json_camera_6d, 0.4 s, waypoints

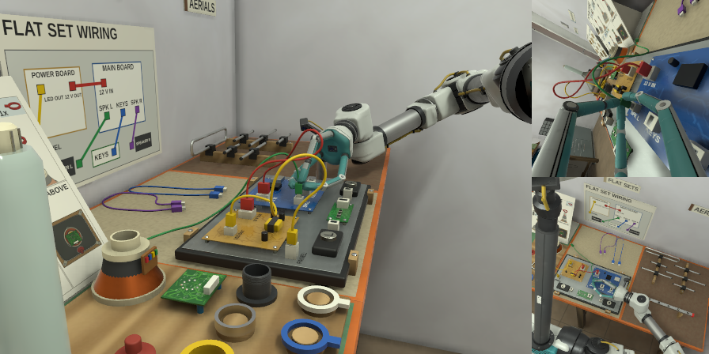R 69 10 776, -48 48 -73, 15 87 47, 6, tips 0 -7 199, 15 1 205, -5 4 199. Base. Camera 1042, 1 -96 -29
{"arm": {"position": [0.069, 0.010, 0.776], "rotation": [-0.865, -0.112, 0.489, 0.154, 0.869, 0.471], "gripper": 0.006, "thumb": [0.000, -0.007, 0.199], "index": [0.015, 0.001, 0.205], "middle": [-0.005, 0.004, 0.199]}, "base": [0.000, 0.000, 0.000]}

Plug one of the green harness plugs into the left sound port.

{"arm": {"position": [0.069, 0.011, 0.776], "rotation": [-0.865, -0.112, 0.490, 0.154, 0.868, 0.472], "gripper": 0.000, "thumb": [0.000, -0.003, 0.198], "index": [-0.001, -0.005, 0.200], "middle": [0.006, 0.002, 0.194]}, "base": [0.000, 0.000, 0.000]}
